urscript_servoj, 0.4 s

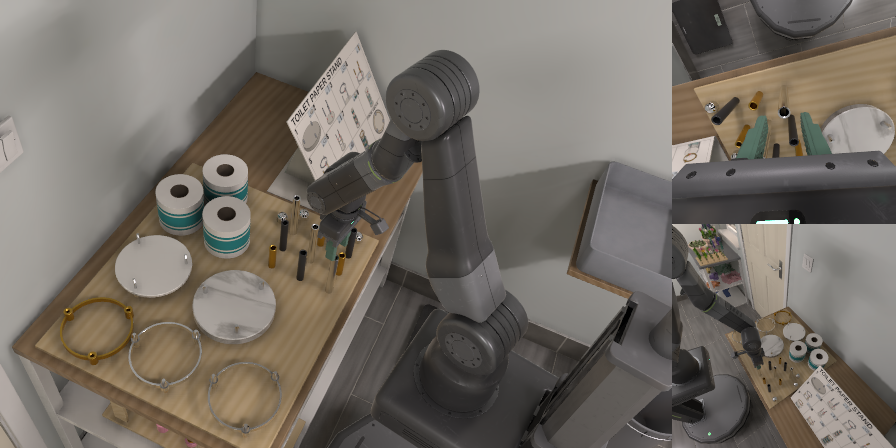R joints 9 36 111 0 32 -9, 412 -120 918, 0 0 -100, 0 100 0, 39. Torso joints 515. Base. Camera 39 702 2066, 27 -58 -76, -83 -54 11
servoj([0.1527, 0.6298, 1.9416, 0.0023, 0.5671, -0.1554])
rq_move(164)
set_torso([0.515])
set_base([0.000, 0.000, 0.0000])

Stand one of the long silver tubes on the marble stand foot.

servoj([0.1516, 0.7482, 1.9510, 0.0031, 0.4394, -0.1550])
